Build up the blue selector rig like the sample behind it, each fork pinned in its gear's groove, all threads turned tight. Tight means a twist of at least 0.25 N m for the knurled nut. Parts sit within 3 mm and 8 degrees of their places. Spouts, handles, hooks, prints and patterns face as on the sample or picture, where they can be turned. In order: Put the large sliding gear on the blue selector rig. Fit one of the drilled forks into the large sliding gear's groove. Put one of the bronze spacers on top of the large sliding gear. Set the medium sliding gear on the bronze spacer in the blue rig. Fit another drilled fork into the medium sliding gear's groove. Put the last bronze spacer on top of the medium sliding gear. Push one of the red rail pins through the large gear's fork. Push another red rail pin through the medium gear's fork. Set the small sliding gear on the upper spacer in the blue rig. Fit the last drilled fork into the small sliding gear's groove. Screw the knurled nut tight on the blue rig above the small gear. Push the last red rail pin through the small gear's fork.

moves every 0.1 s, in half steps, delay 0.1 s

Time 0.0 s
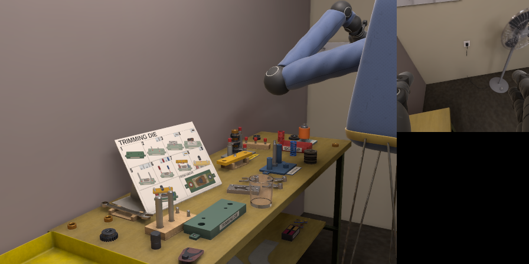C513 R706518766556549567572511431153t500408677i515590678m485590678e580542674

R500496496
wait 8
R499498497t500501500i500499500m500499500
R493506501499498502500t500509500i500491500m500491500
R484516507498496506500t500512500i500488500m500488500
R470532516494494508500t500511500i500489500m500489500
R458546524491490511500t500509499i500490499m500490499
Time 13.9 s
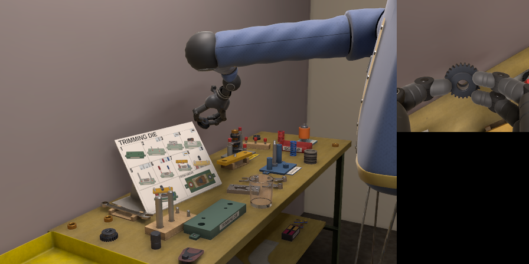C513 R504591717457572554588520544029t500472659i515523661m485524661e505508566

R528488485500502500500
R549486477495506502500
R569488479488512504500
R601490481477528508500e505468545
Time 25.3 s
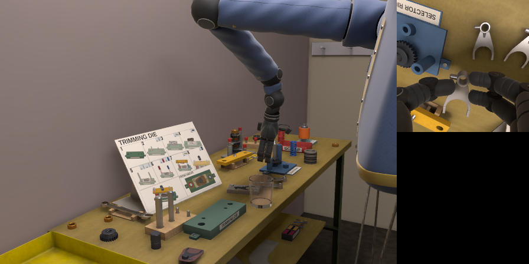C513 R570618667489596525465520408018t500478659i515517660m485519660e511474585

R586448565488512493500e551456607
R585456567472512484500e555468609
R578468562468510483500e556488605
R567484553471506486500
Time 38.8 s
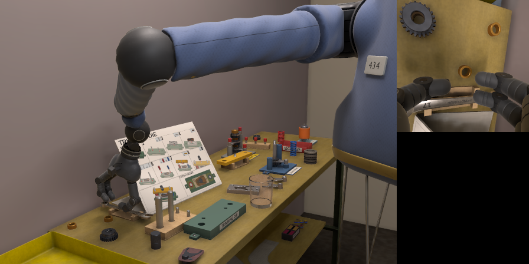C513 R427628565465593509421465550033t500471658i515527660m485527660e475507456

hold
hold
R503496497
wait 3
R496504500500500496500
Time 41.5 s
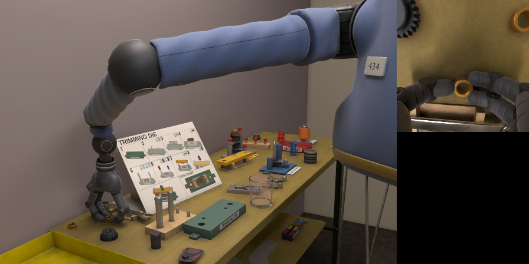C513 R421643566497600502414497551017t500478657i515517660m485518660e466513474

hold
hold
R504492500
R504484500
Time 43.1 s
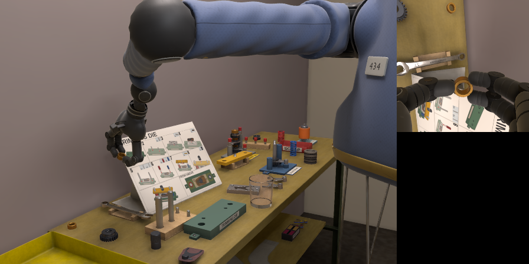C513 R437588578459583538444444561017t500478657i515517660m485518660e486496439

R594444577497550527500
R600454582489556521500e469472539
R602464583485558522500e456458560
R608470585483560521500e449458576
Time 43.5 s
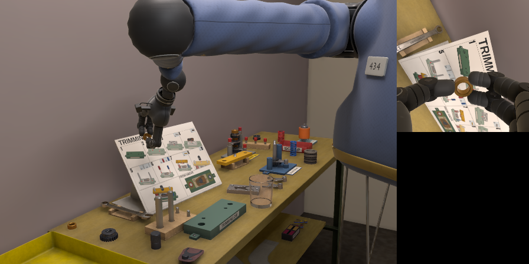C513 R458578596461578549484442580017t500478657i515517660m485518660e481490446

R608476584483560521500
R609482586483562521500
R608490585485562522500e449492598
R609494586488562523500t500506498i500494497m500492496e451498603
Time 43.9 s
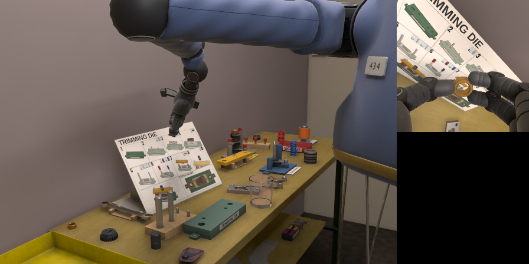C513 R481575615472579554530454584017t500478657i515517660m485518660e469483467

R608498585491562522500e455504609
R609502586491562522500e457508621
R609508586493562523500e462516625
R608508585495562524500e467528623
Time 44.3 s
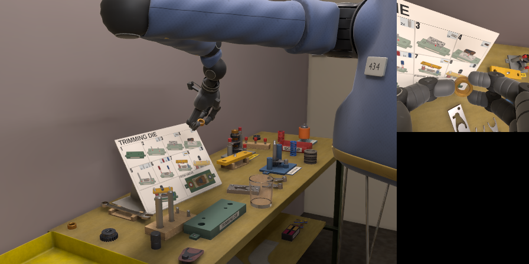C513 R504576634483579558571469563017t500478658i515517660m485518660e460482494

R608512585496562524500e473532629
R608516585496562524500e480536632
R608520584498562525500e485544630
R608520585500562526500e494544630
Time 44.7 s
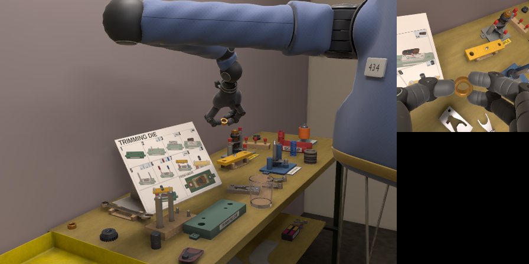C513 R527580652496579561596487524017t500478658i515517660m485518660e456488524

R606524585500560526500
R605528582499556523500e509544636
R594524576492548518500e517540637
R585522567485540515500
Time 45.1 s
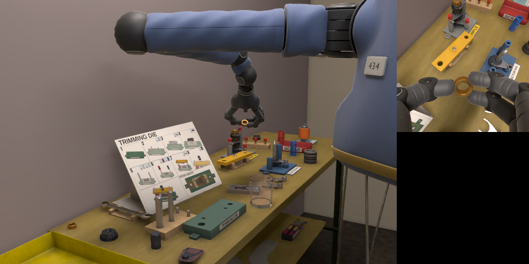C513 R548586670507581558599504483017t500478658i515517660m485518660e458495554

R575520559479534513500
R565520553471526512500
R560518549466522510500
R558520548463518511500
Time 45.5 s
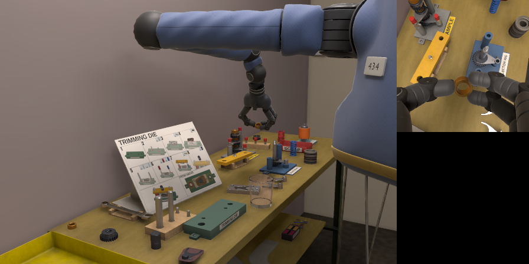C513 R563591682510592539592506461017t500478658i515517660m485518660e469489587

R556524547463514511500
R556526547464512509500
R559532546464512509500
R558538543466510508500
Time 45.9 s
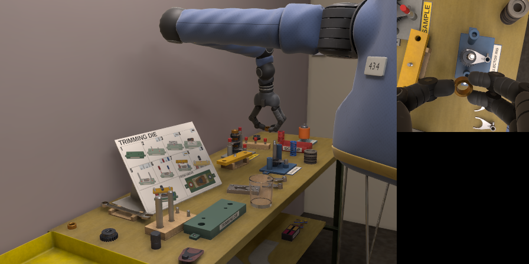C513 R574598692507599512587500451017t500478658i515517660m485518660e488486616

R548538535475506507500e591502600
R531536524487502505500e568488567
R515526511e541480536
R506516500e523484518
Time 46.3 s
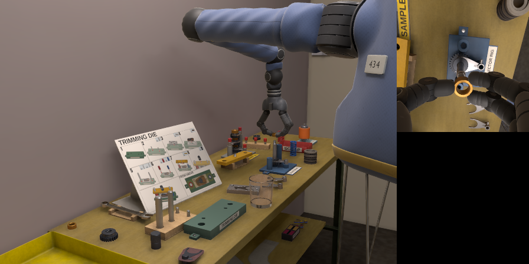C513 R582607697503600499586497449017t500478658i515517660m485518660e502484630

R501504498500500500500
R501502498
hold
hold
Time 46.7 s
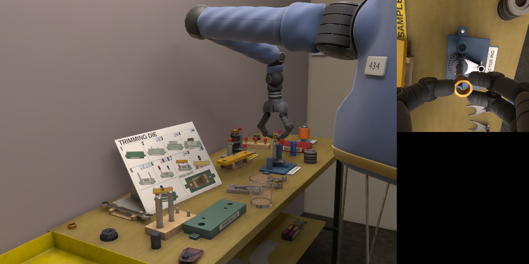C513 R582608697503600499586496449017t500478658i515517660m485518660e503483631

hold
hold
R502496496
hold
R501498498
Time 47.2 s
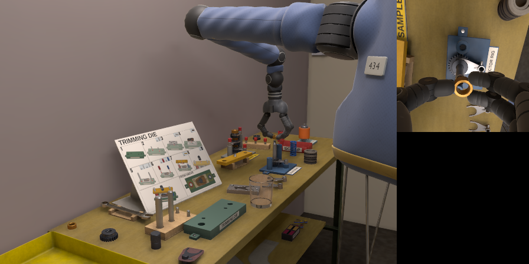C513 R582608697503600499586497449017t500478658i515517660m485518660e503483631

hold
hold
hold
R501498498t500506499m500491495
R498502499499500497500
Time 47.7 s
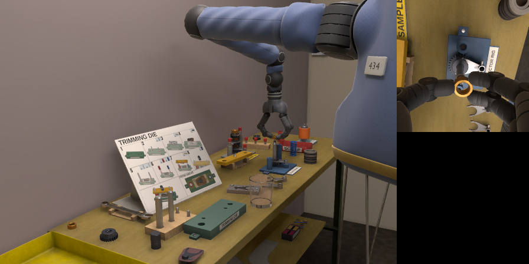C513 R581608697503600499586497449017t500478658i515517660m485518660e503483631

R496504500500500496500
R498506499
R501508498
R503508499
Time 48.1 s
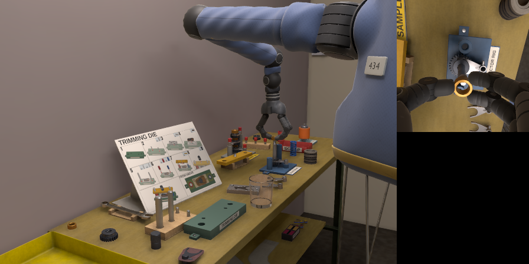C513 R581609697505600498586495449017t500478658i515517660m485518660e502483630

R503508499
R503510499
R503508499
R503506499
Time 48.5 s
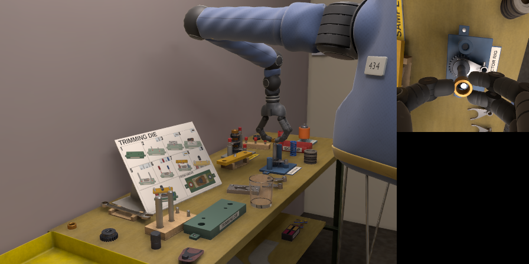C513 R580612697505600498586495449017t500478658i515517660m485518660e502484631

R503504497
R503502497
R503502499
R503504499
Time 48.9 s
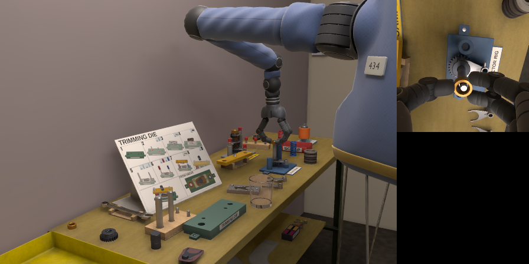C513 R580613697505600498586495449017t500478658i515517660m485518660e503484631

R503506499
R503508499
R501510498
R501510498
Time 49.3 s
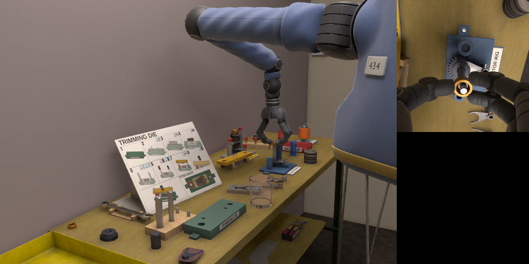C513 R581615698505600498586495449017t500478658i515517660m485518660e503484632

R501508498
R501508498
R501508498
R501510498
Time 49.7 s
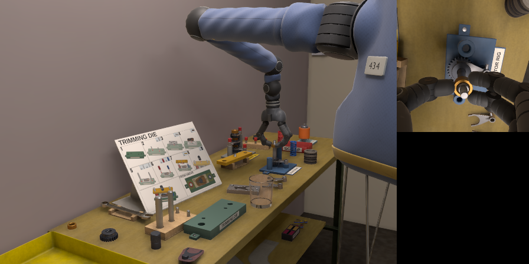C513 R581618698505600498586495449017t500478658i515517660m485518660e504485632

R501510498
R501510498
R501508498
R502508496
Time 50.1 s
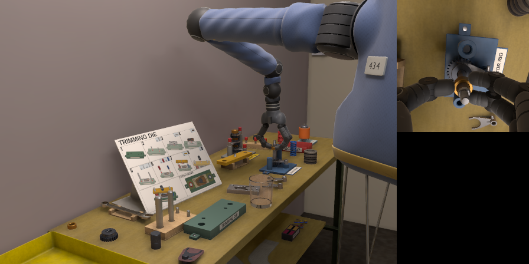C513 R581620698505600498586495449017t500478658i515517660m485518660e505485633

R502508496
R501508498
R501508498
R502510496
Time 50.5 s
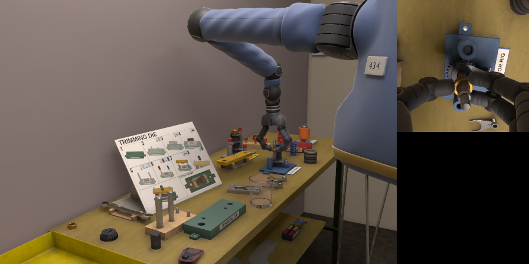C513 R581623698505600498586495449017t500478658i515517660m485518660e505485634

R502510496
R501510498
R501508498
R501508498
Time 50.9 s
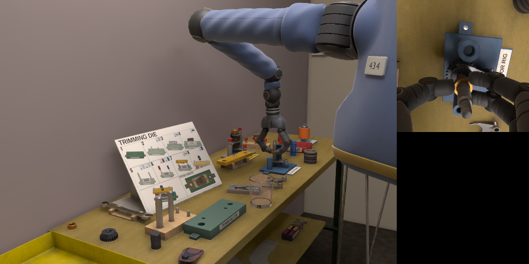C513 R581625698505600498586495449017t500478658i515517660m485518660e506486634

R501508498
R501510498
R501510498
R501510498
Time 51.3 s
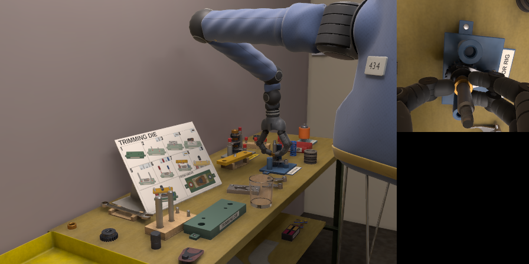C513 R581628698505600498586495449017t500478658i515517660m485518660e507486635

R501508498
R501506498
R501504498
R502502496
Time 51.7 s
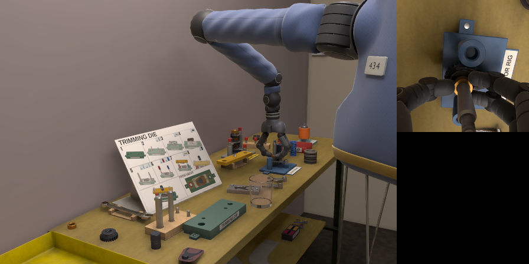C513 R581630698505600498586495449017t500478658i515517660m485518660e508487636

hold
R501498498498500499500
hold
hold
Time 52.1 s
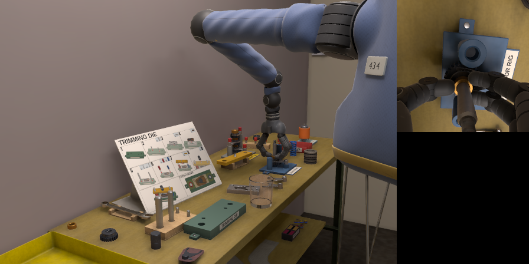C513 R581630698505600498586494449017t500478658i515517660m485518660e508487636

Rt500504499i500496499m500494497
Rt500501500i500499500m500498500
Rt500499500i500501500m500501500
Rt500497500i500502500m500503500
Rt500497500i500503499m500503499
Rt500497500
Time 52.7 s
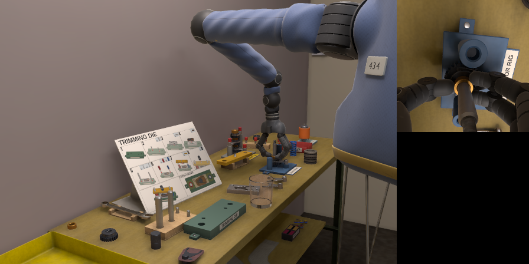C513 R581630698505600498586494449022t500476658i515519661m485520660e508487636

hold
Rm500501500
R503496499t500494501i500506500m500505500
R503490499
R502480496
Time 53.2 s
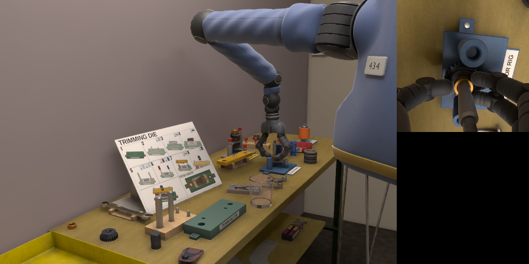C513 R581630698505600498586494449029t500472658i515523660m485523660e508487636

R497466490502500501500t500501500
R488454482508500501500t500498500i500505500m500505500
R473448465516500504500t500496500i500508500m500508500
R459450448525498508500t500495500i500507500
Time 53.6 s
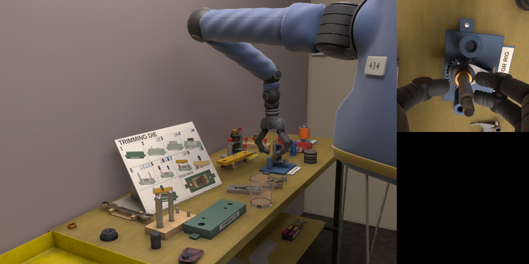C513 R578623695505600502586497449036t500469659i515528660m485528660e500483629

R448456433539498512500
R441462424549496513500
R438468418551494517500
R437472418551494519500
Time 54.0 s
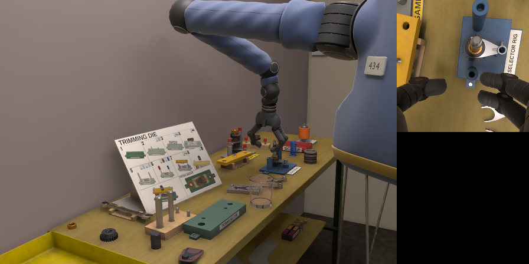C513 R566614682496595531586520453046t500465659i515533660m485533660e485475611

R430474413542492519500
R423474408532490517500
R419474404518488514500
R414476400506488511500
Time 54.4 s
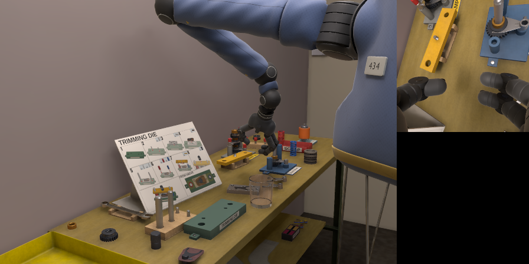C513 R550608663481581556585542467046t500465659i515534660m485534660e477468596

R410476398498486510500
R411478401494484508500
R412480403492484508500
R413482401492484510500
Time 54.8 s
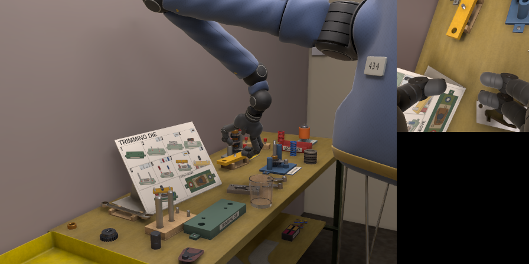C513 R529604642471580552585547476046t500465659i515534660m485534660e470459576

R413484401492484510500
R418486410492486508500e485464405
R447490439493490506500e489476433
R479494472e495494474
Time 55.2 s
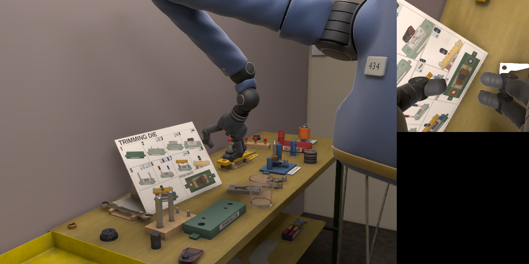C513 R510601622461580545584551482046t500465659i515534660m485534660e466451557

R495498491e499502493
R496498494499498502500e504490502
R497498492e523460529
R496496490499498502500e541432558
